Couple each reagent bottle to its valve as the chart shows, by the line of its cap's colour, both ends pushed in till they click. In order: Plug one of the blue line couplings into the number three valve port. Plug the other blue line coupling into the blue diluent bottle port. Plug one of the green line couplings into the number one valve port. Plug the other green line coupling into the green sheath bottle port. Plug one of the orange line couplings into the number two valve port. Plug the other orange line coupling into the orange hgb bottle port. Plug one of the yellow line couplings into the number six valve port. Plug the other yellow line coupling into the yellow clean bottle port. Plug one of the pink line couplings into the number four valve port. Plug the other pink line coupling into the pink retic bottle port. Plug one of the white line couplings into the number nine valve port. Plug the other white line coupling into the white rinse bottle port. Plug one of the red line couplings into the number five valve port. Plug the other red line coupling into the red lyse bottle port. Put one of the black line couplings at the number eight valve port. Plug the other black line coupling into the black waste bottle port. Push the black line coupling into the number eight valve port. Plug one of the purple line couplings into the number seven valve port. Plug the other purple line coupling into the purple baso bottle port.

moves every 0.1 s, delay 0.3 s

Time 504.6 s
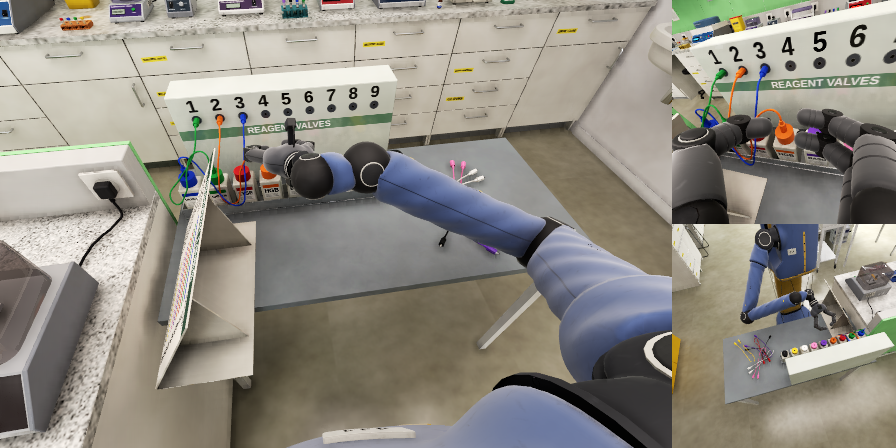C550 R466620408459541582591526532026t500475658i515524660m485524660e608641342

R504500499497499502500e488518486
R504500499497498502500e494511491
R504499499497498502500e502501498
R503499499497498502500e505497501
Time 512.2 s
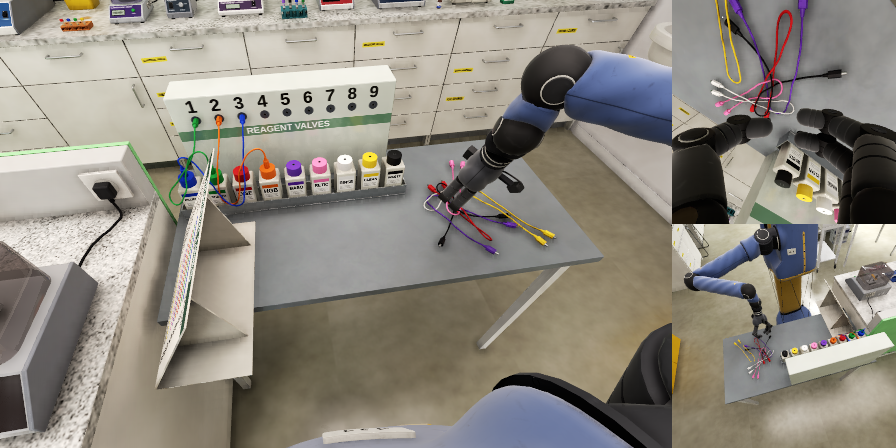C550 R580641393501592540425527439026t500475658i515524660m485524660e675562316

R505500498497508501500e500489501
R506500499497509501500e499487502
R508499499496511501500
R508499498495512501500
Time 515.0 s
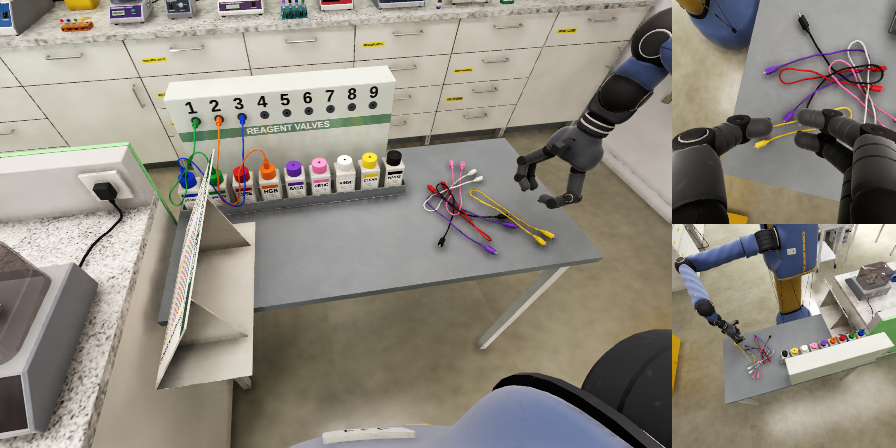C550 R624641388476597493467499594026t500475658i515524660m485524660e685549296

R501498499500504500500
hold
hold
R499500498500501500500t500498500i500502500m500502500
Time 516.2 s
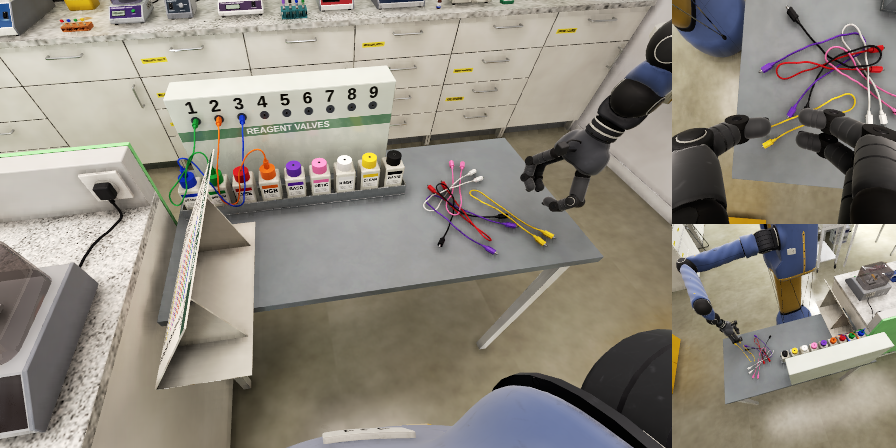C550 R626642387475597497480498598030t500473659i515526660m485526660e687552290

R513513497500523498500
R513516501500528498500
R514515505499530496500
R517514505498530492500
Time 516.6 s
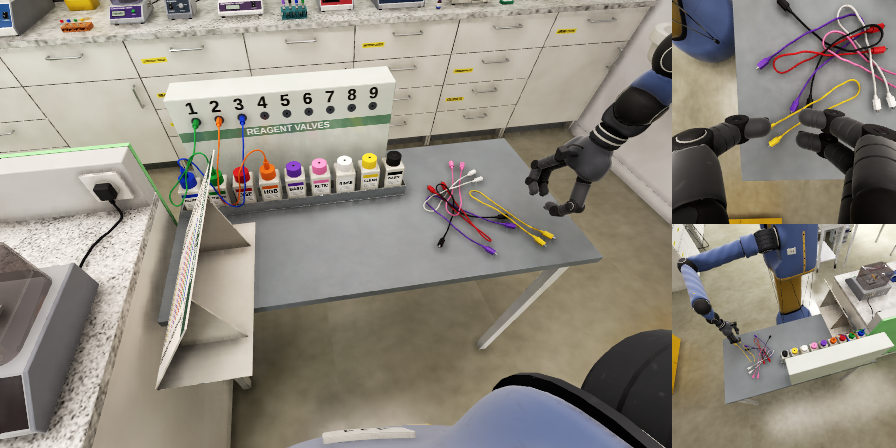C550 R630646386476597500497499600030t500473659i515526660m485526660e688555287

R519513502497527490500
R521513496496523489500
R519516494495517490500
R513522494496511493500
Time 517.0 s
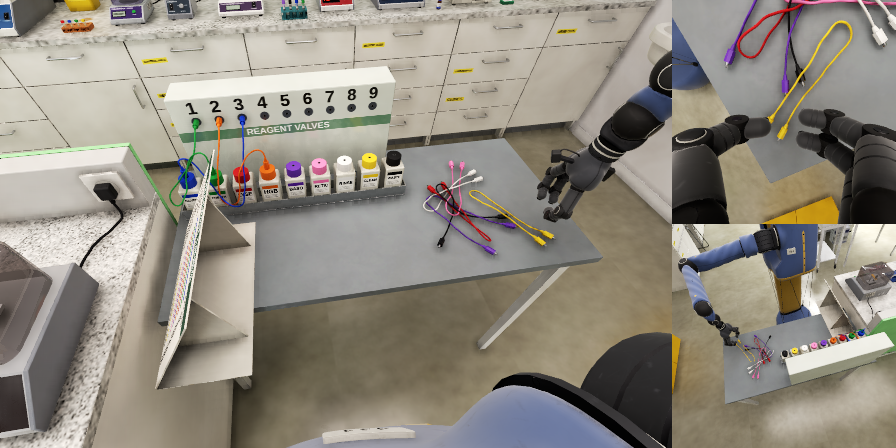C550 R637653389486599506541500591030t500473659i515526660m485526660e688557284

R507524496498506496500
R503524497499503498500
R500519498
R499512499e499503503
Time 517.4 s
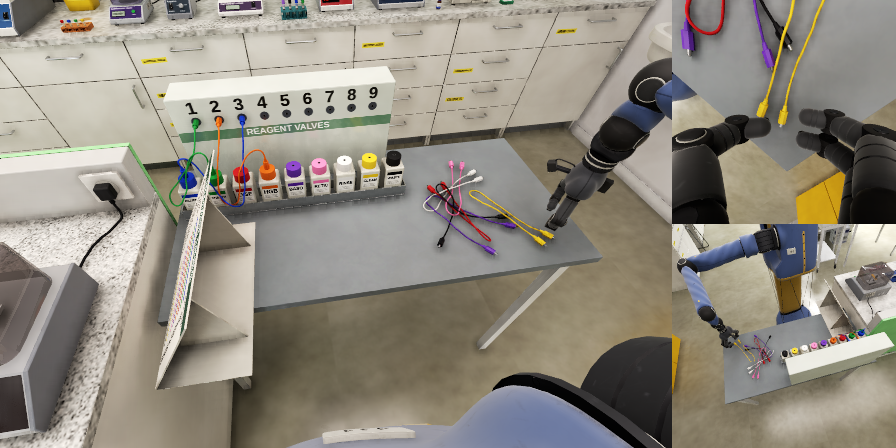C550 R645663386499600500561500579030t500473659i515526660m485526660e687554289

R499506499e500504500
hold
hold
hold
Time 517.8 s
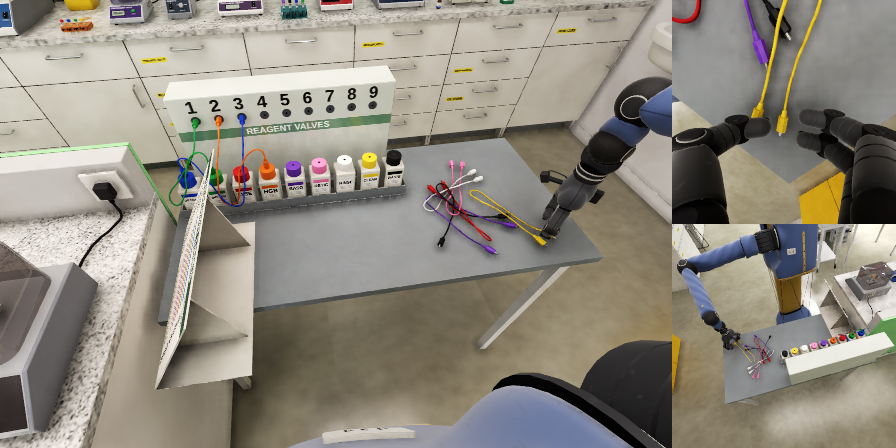C550 R646670386500600500562500578030t500473659i515526660m485526660e686554291

hold
R499498499
R499497499
hold
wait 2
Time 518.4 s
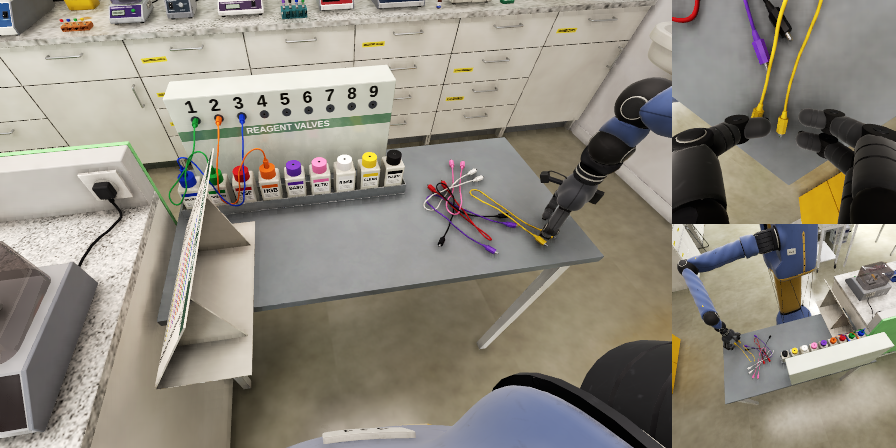C550 R645670386500600500562500578030t500473659i515526660m485526660e686554291

R502500499
R505502499
R507506499
R508508499
R506509499
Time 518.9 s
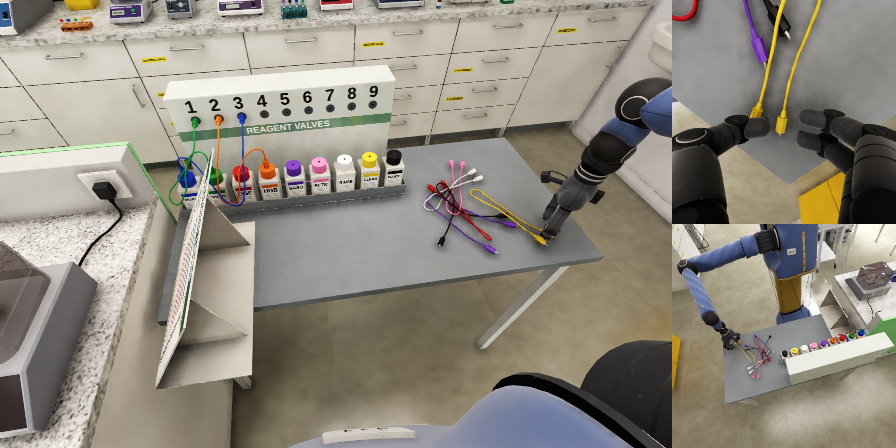C550 R647671386500600500562500578030t500473659i515526660m485526660e687554291

R503509500
R503505502
R504501504
R505501505
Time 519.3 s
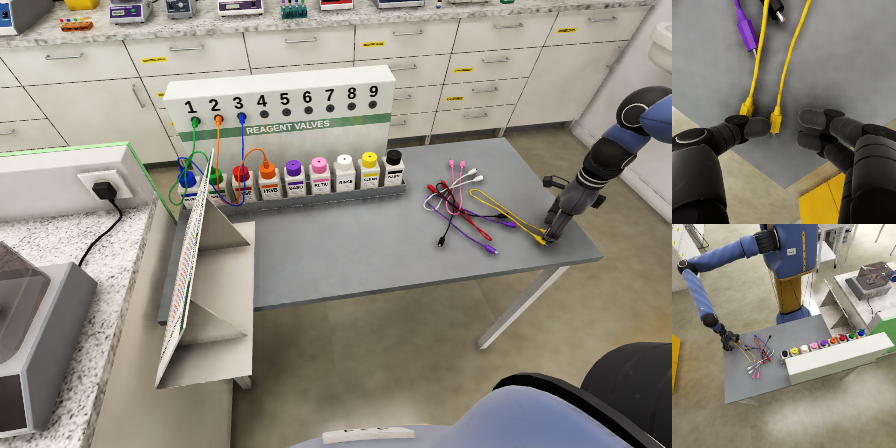C550 R649675386500600500562500578030t500473659i515526660m485526660e686554291

R505501505501501499500
R505500505
R505500504
R503501503t500500501
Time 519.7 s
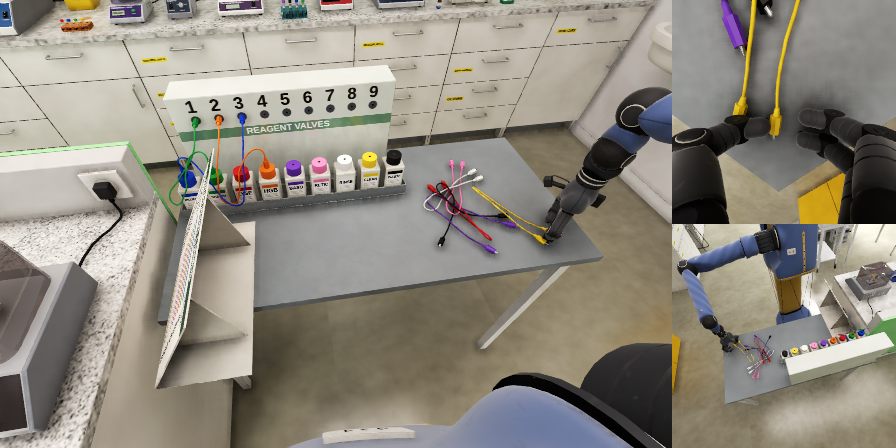C550 R652676389499600499562501578030t500473658i515526660m485526660e686554293

R501502502
R500501500
R500500499
R500501499
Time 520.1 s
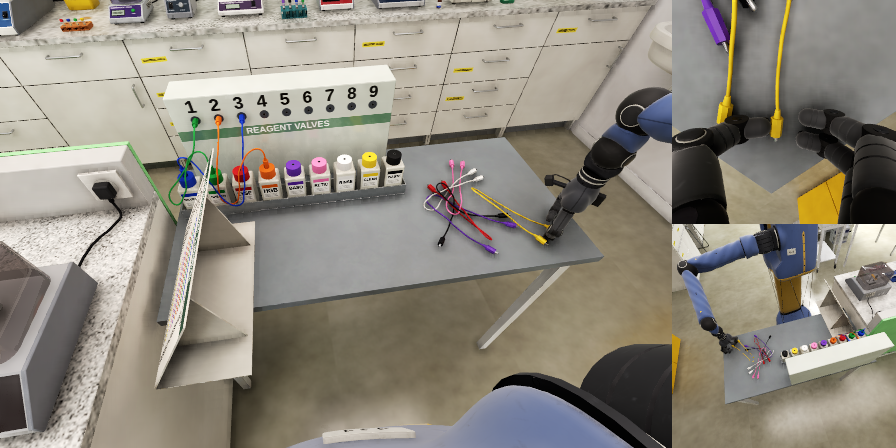C550 R654677391500600500563500578030t500473659i515526660m485526660e685553295

hold
hold
R496500501500493500500t500505500i500495500m500495500
R493499503500487500500
R494499502500491500500
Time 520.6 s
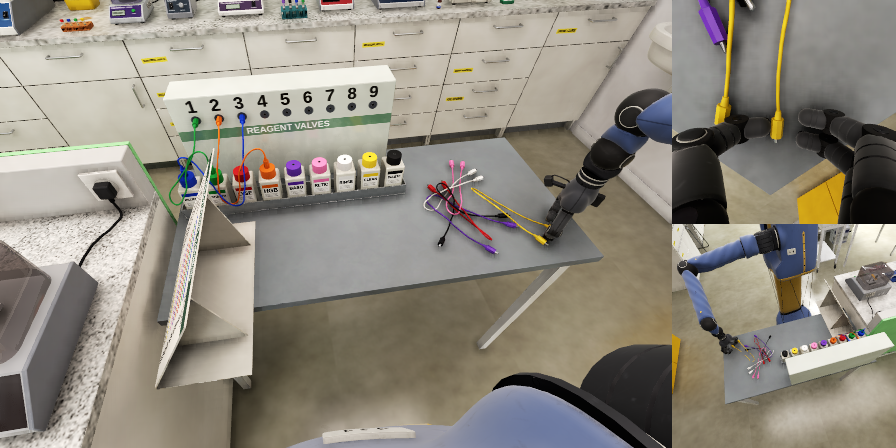C550 R654678391500600500563500578030t500473659i515525660m485526660e685553295

Rt500503500i500496500m500495500
Ri500496500
Rt500502500i500496500m500496500
Rt500503500i500496500m500496500
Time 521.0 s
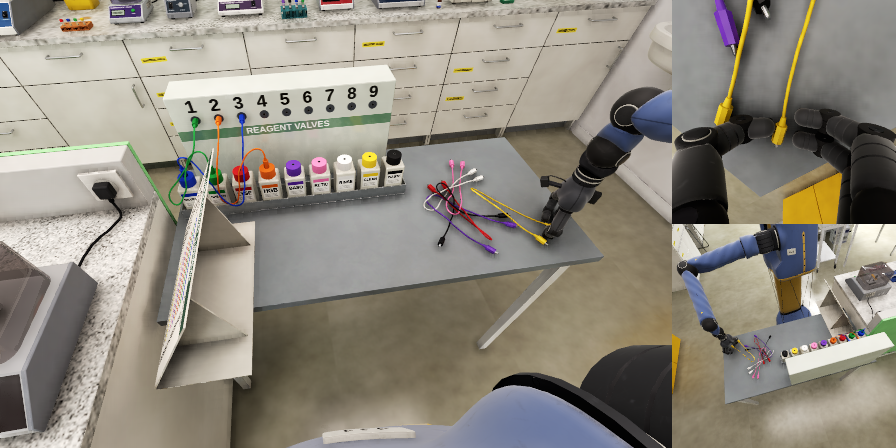C550 R652677392500600500553500585021t500478658i515521660m485521660e685553296

Rt500504500i500496500m500496500
Ri500496500m500496500
Rt500504500i500496500m500496500
Rt500499500i500496500m500500501
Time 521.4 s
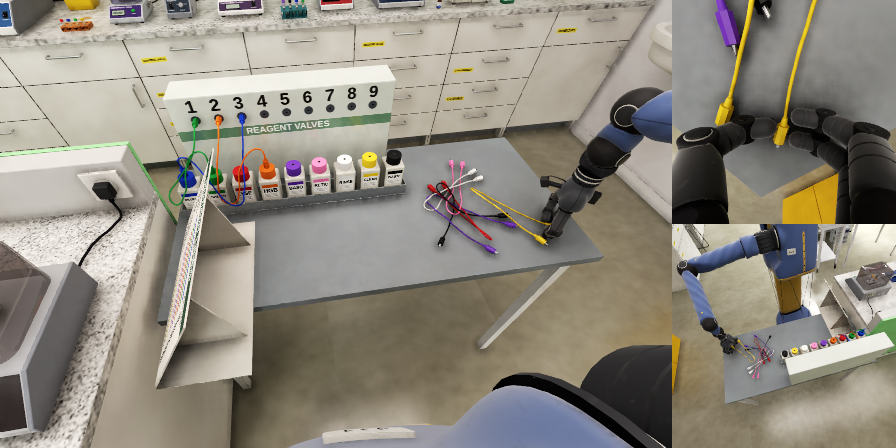C550 R652678392500600500553500585013t500480658i515516659m485516660e685553296

Rt500502499i500499499m500498499
Rt500507496i500495497m500494497
Rt500512494i500492496m500491496
Rt500512494i500491496m500491496
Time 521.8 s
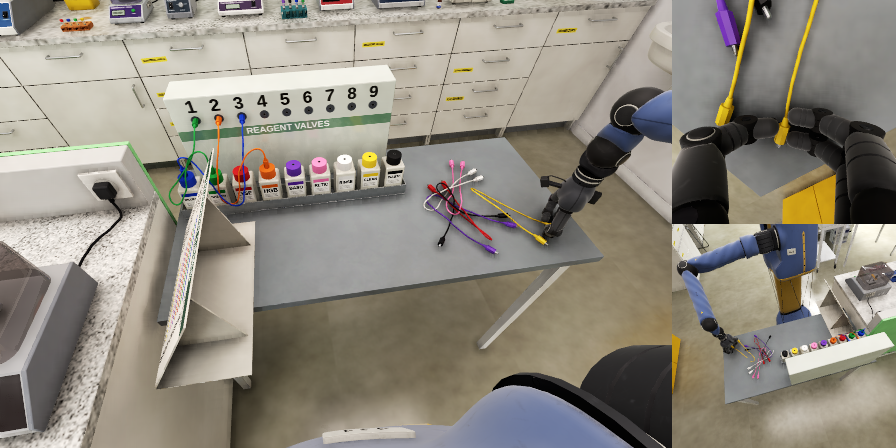C550 R652677392500600500553500585009t500482658i515513660m485514660e685553296

Rt500509495i500492496
Rt500507496i500494497m500493497
R499498499
R499497499
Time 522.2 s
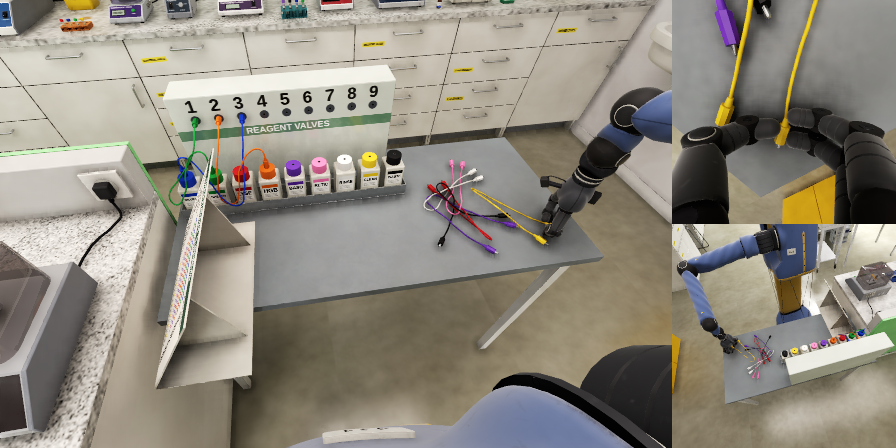C550 R652678392500600500553500585006t500484658i515512659m485513659e685553296

R499495499
R499491499
R499488498
R499488498
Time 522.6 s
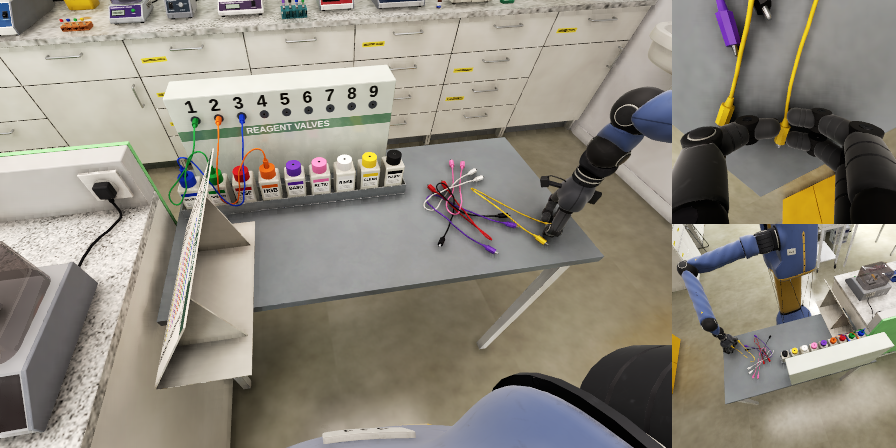C550 R652677392500600500553500585006t500484658i515513659m485513660e685553296

R499488499
R499490500
R499494499
R499497499
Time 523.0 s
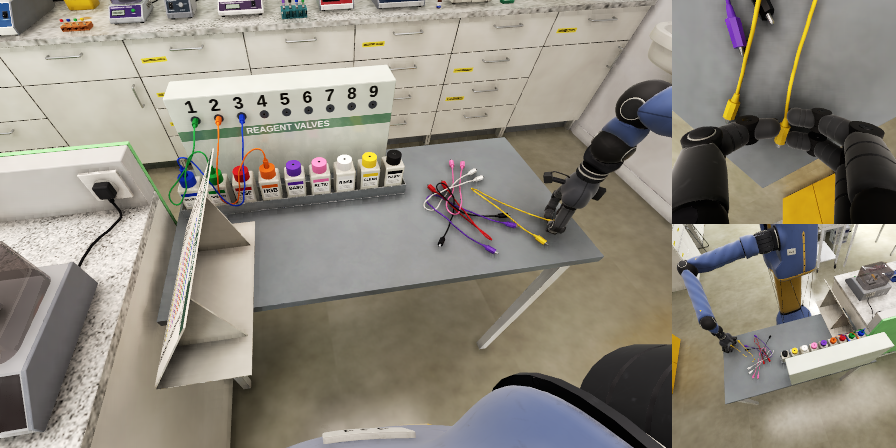C550 R652673392500600500553500585006t500484658i515513659m485513660e685553295

hold
hold
hold
hold
hold
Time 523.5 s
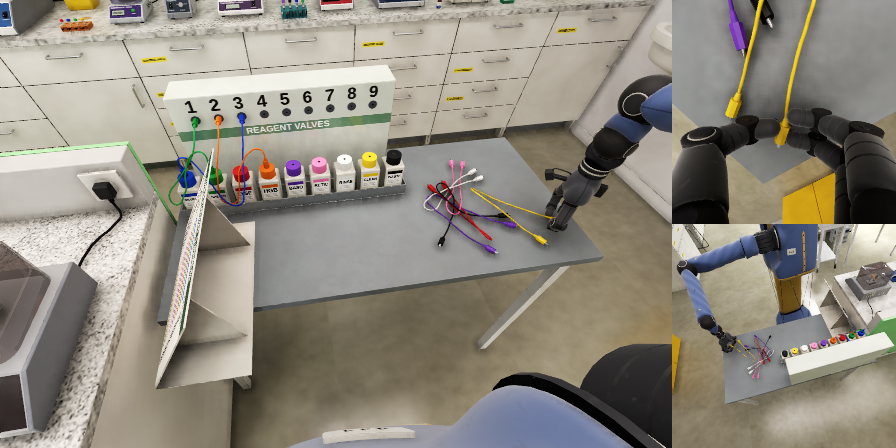C550 R652671392500600500553500585006t500484658i515513659m485513660e685553295

hold
R499497498
R499496497
R499495497
R498489496
R498483495500499499500
R498474493501496499500
R497469492501493499500t500508496i500493497
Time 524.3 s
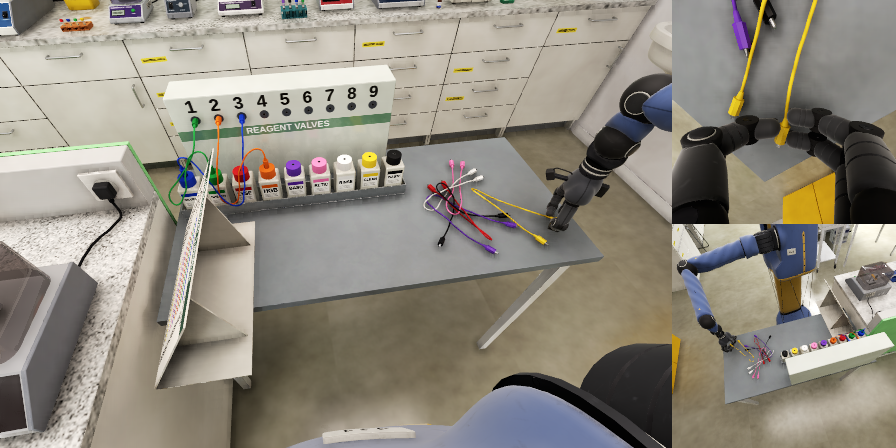C550 R652670391500600500553500585006t500484658i515513659m485513660e685553294

R497477494500494499500
R498489497t500509495i500492496m500491496
R499496499499499500500i500492496m500492496
R499496499500499500500t500508496i500493497m500493497
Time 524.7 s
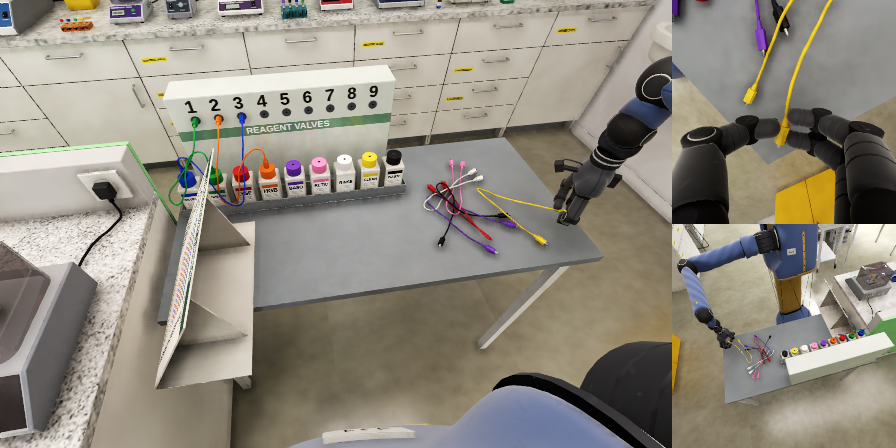C550 R651659389501600502547498588006t500484658i515513660m485513660e687554289

R499495498500498500500
R499495498
R499495498500499499500
R499495498500499499500
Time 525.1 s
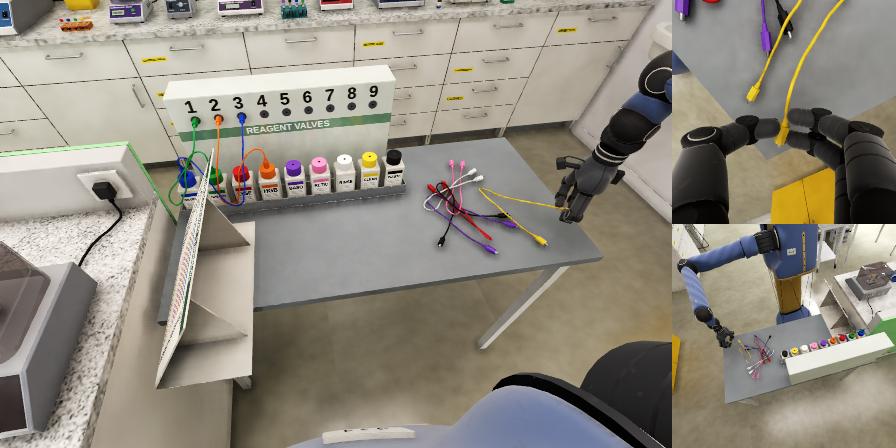C550 R650658388501600501545499589006t500484658i515512660m485513660e687554289

R499496498500499500500
R499496498500498500500
R499495498
R499495498501499500500
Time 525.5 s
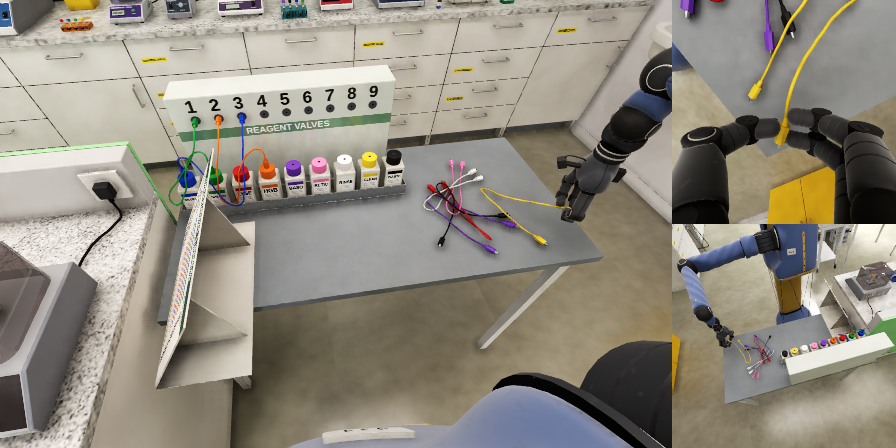C550 R650656388502600501543498590006t500484658i515512660m485513660e687554289

R499495499501499500500
R499495499500499500500e500498501
R498495498500498500500e500498501
R498496498e501499500
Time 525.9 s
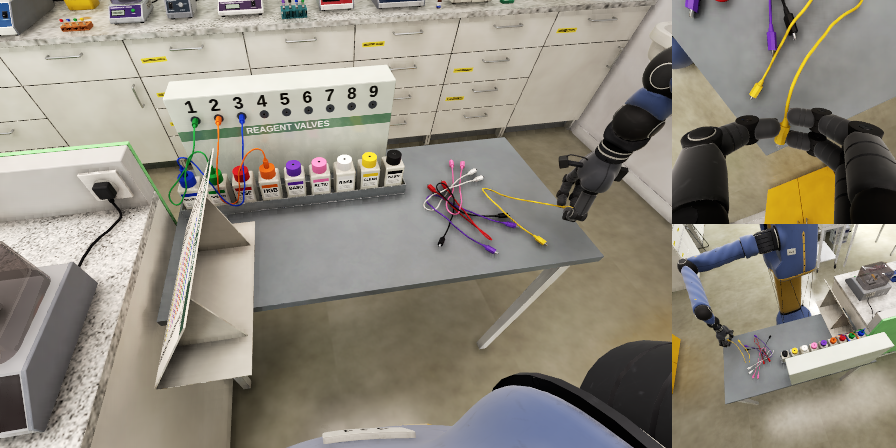C550 R650655388502600502541498591006t500484658i515512660m485513660e687554288

R499496498500499500500e501500500
R499496498500499500500e501500500
R499495498500499499500e501500498
R499495498500498499500e501500499
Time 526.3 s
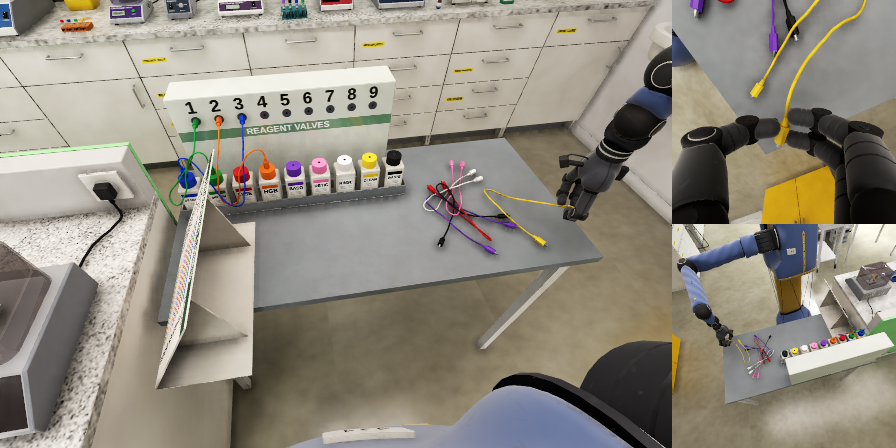C550 R650655388502600502539498592006t500484658i515512660m485513660e688554287

R499495498
R499495498500499500500e501499498
R499495498500499500500
R499495498500498500500
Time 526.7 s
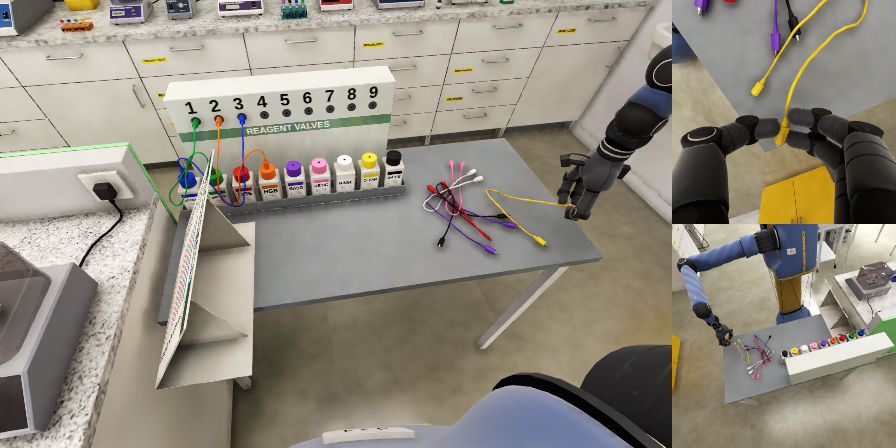C550 R650653387502600502537497593006t500484658i515512660m485513660e688554287

R499495498
R499495498500499499500
R499495498500499499500
R499495498
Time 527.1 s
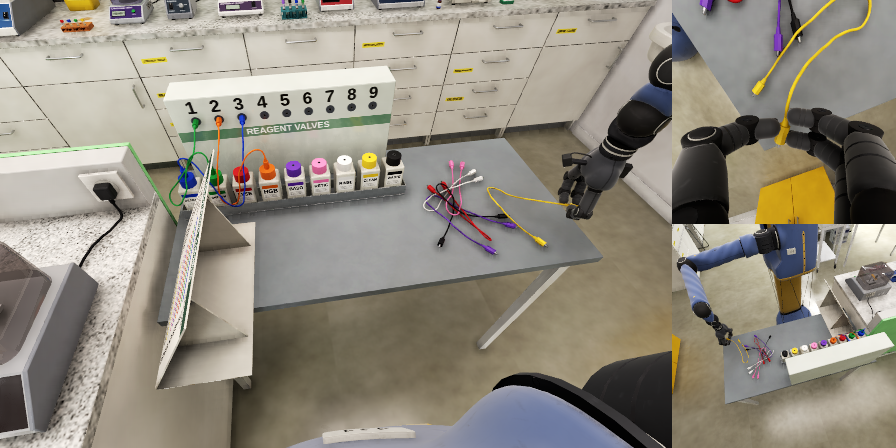C550 R650652387502600502535497594006t500484658i515512660m485513660e688554286

R499495498500499500500
R499495499500498500500
R499494499500498499500
R498492498500497499500
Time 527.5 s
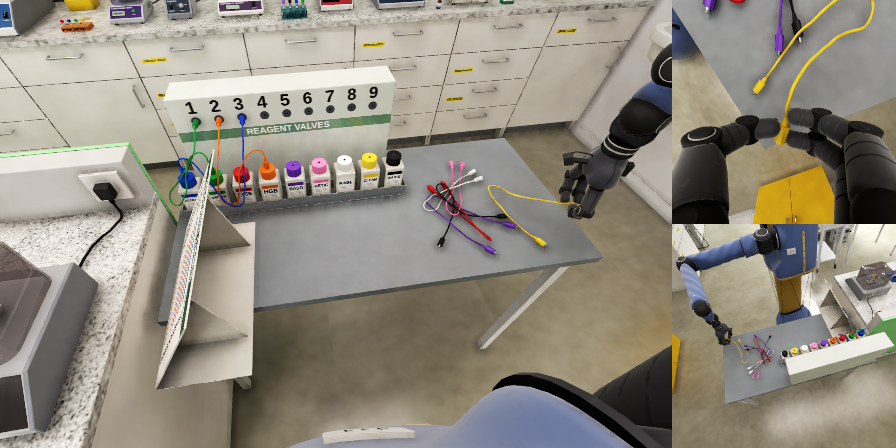C550 R650651387502600503534497594006t500484658i515512660m485513660e688553286

R498484495500493499500
R498476494501490499500
R497469492501486498500e501476491
R497461491502483498500e500459489
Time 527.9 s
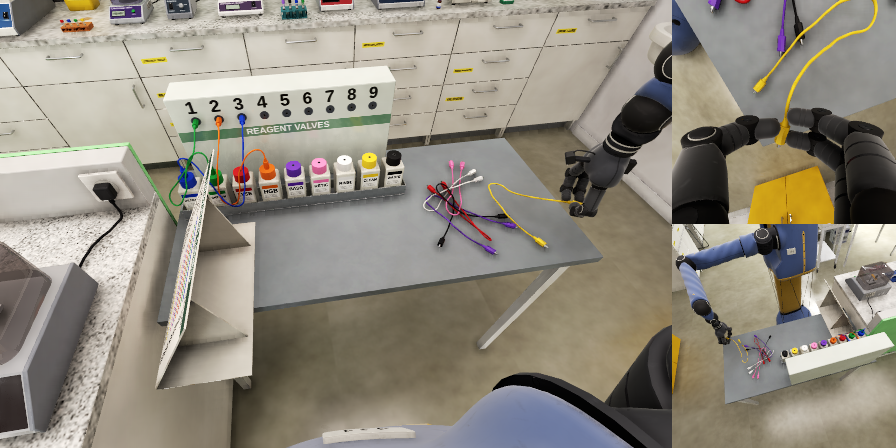C550 R650649386503600504530496595006t500484658i515512660m485513660e688551285

R495446488503475497500e499440483
R492428485504467497500e497414473
R490411484506459496500e494400466
R486399483507452496500t500509495i500492496m500491496
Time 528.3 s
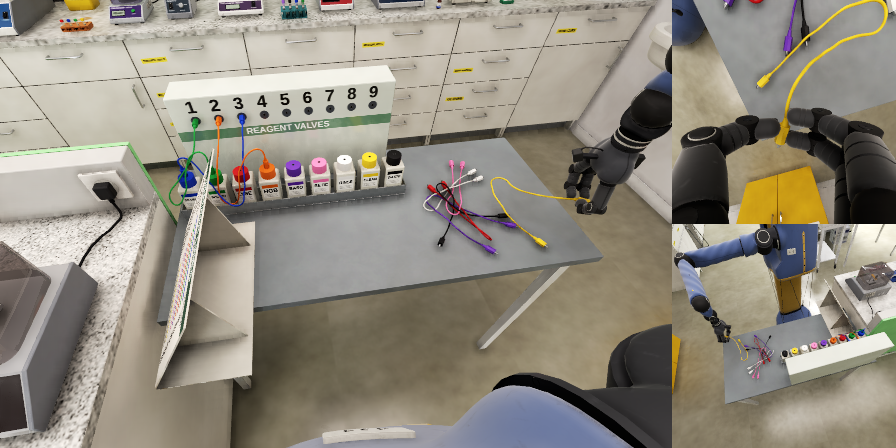C550 R650644385503600505522495597006t500484658i515512660m485513660e689547283

R484393484508448496500t500511494i500491495m500490495
R484397485508448497500t500512494i500490495
R488414487508454499500m500490495
R496440491506466502500
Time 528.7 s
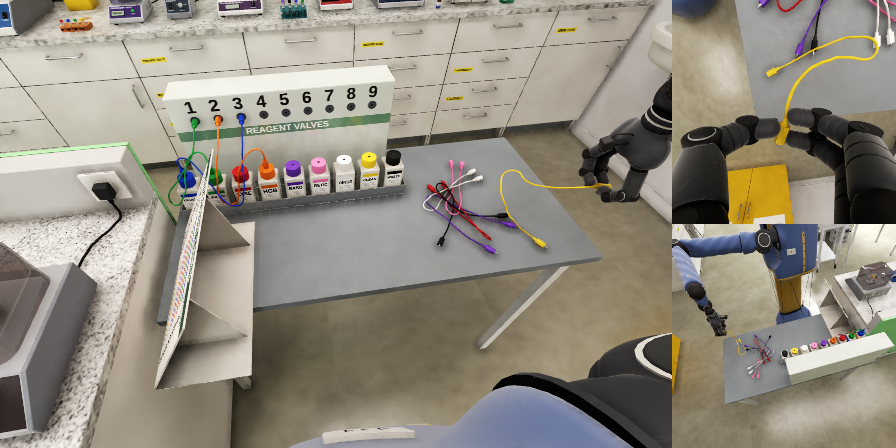C550 R650625380503599511491489599006t500484658i515512660m485513660e689531274

R502451496505470503500m500489495e492473468
R503451497505470503500e486464471
R500454496504472503500e488471478
R499457497504475503500
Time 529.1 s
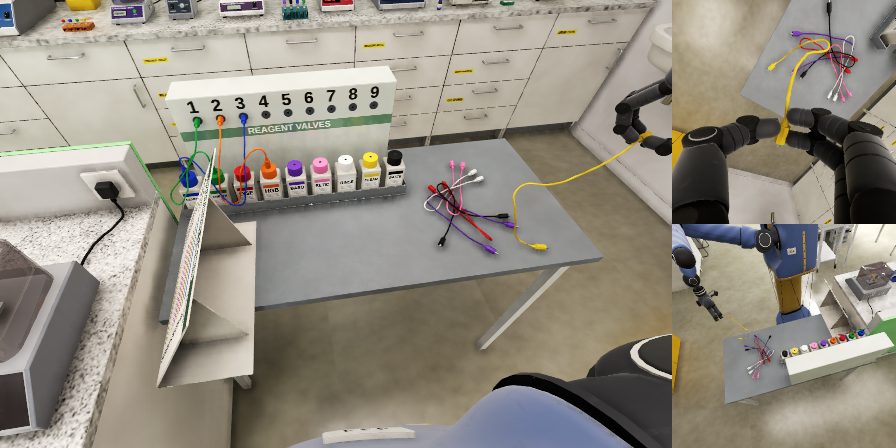C550 R646590377495597522433480572005t500485658i515512660m485513660e685504257

R500463498503479502500
R501471498503482501500
R499474499503484500500
R496474499502484500500
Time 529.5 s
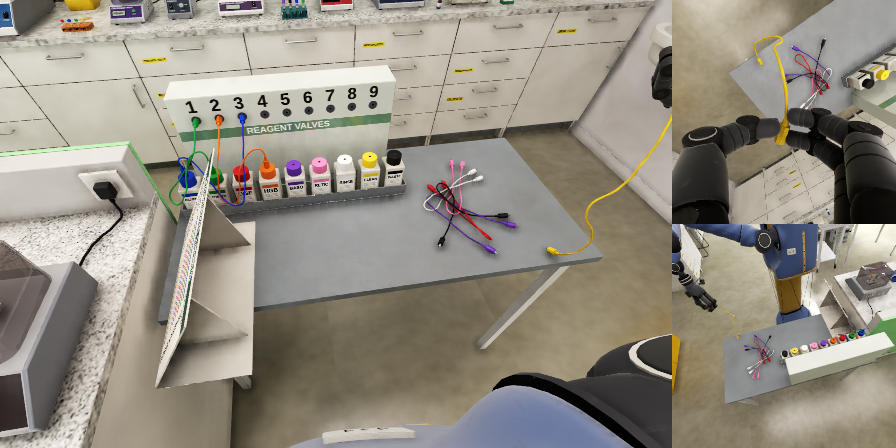C550 R646571376483596523411475538005t500485658i515512660m485513660e679490247

R491474499502484500500
R487474499503484500500
R483475498504484500500
R481477498504485500500
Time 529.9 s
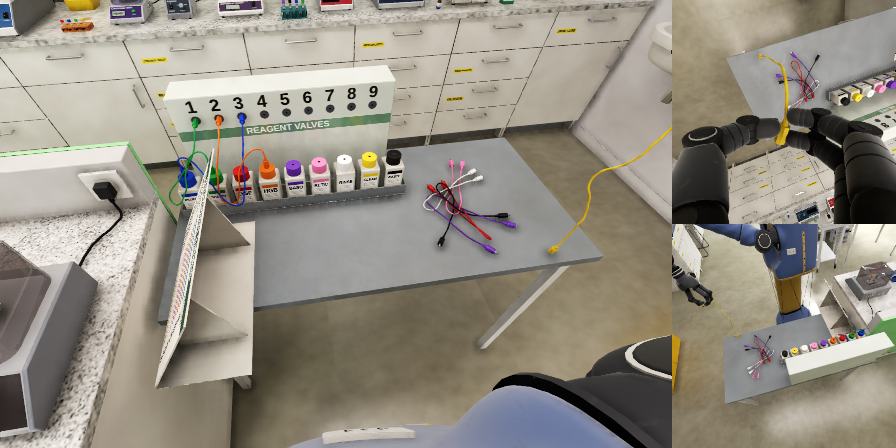C550 R645560376477595522404474513005t500485658i515512660m485513660e675484246

R476482498506487501500
R472487498509489503500
R468491497511490504500t500511494m500490495
R464494497513492504500t500512493i500490495m500489494
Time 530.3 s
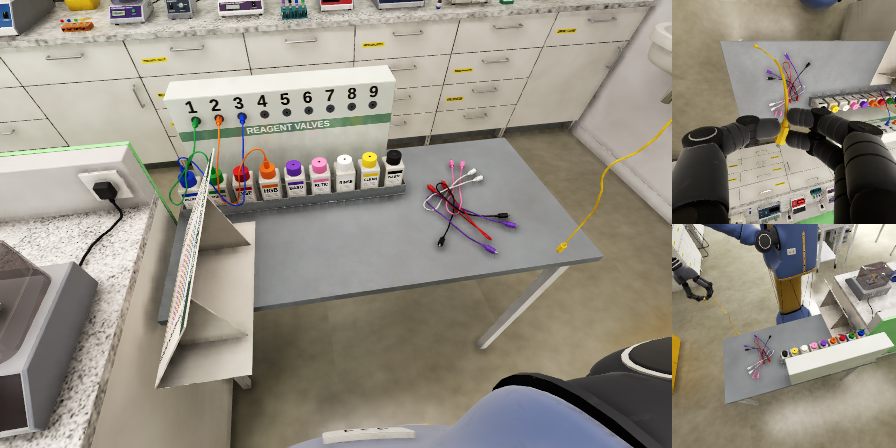C550 R637550376472594521404475488005t500485658i515512660m485513660e672478246

R459496497513493505500t500511494i500491495m500490495e520540486
R456496497513492506500t500512493i500490495m500489494e518541490
R452496498513492507500e518543494
R448497498513492508500
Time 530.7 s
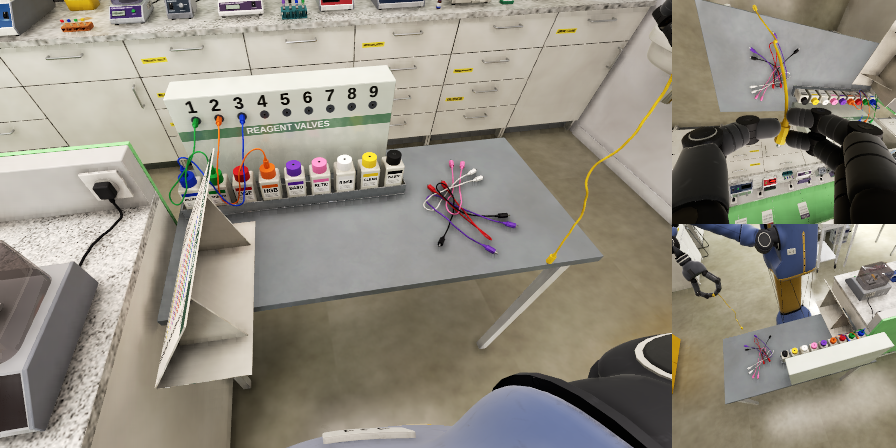C550 R622547376464587533408474470005t500485658i515512660m485513660e678489241

R447497498512492508500
R446497498512492509500
R445497498512492509500
R446497498511493510500
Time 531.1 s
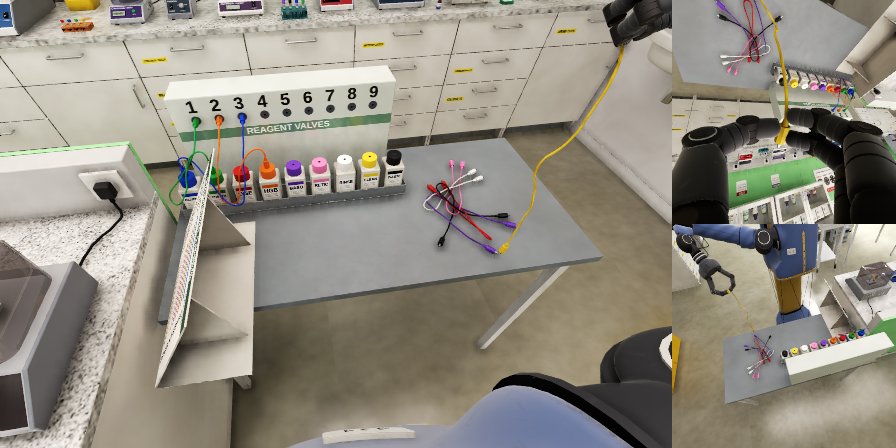C550 R600545376452576544415473454005t500485658i515512660m485513660e685506240

R447496498511493511500
R447496498511492511500
R450497499510492511500
R454498499509492512500
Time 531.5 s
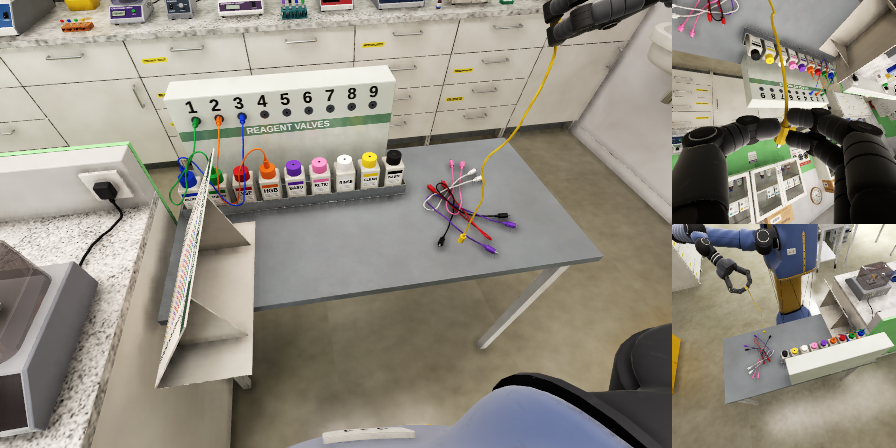C550 R577544376438561550425472440005t500485658i515512660m485513660e690520245

R458497499509492512500
R462497499509493512500
R466498498507494511500
R470498498505495509500
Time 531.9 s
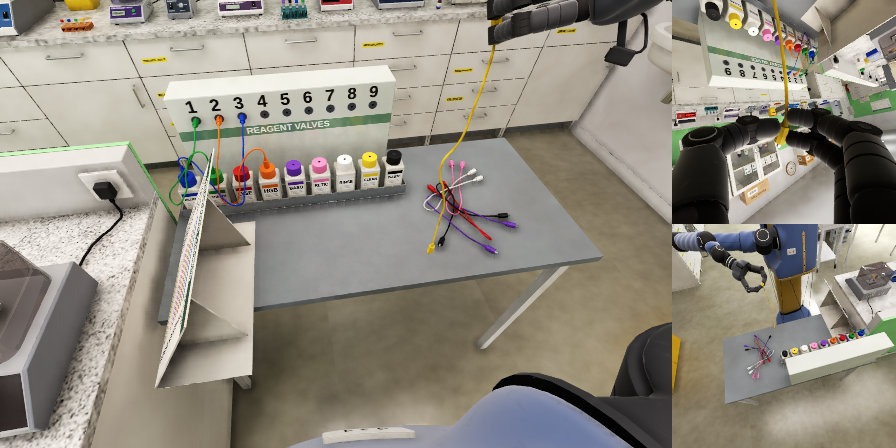C550 R555543376424543549437471428005t500485658i515512660m485513660e692530253

R475498499503497506500
R478499499502499504500t500511494i500491495m500490495
R481499498t500509495i500493496m500492496
R485499498
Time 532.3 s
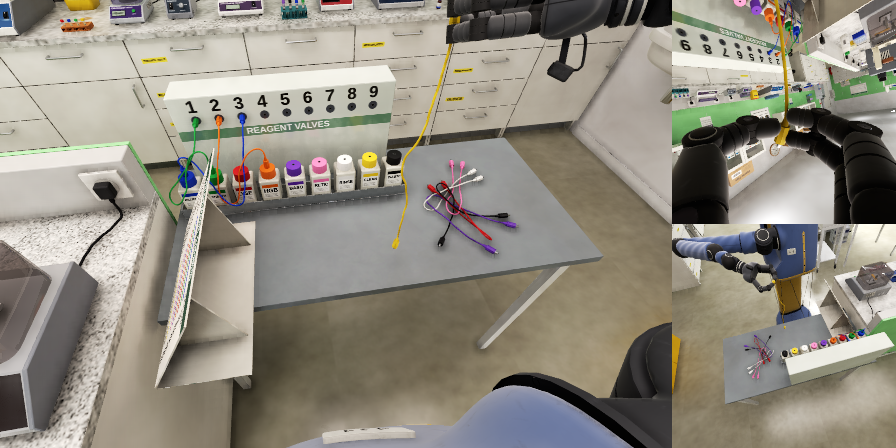C550 R541542376415527545448470420005t500485658i515512660m485513660e692536261

R490499499
R494499499
hold
hold
